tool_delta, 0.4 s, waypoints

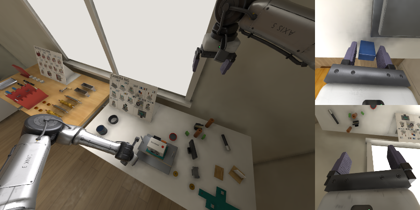R 193 231 349, 0 100 0, -99 0 16, 94. L -164 732 126, 0 100 0, 83 0 -56, 52. Base. Camera 780, 0 80 60, 100 0 0

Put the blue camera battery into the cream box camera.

R500500500 L500500500500499499456 B500500500
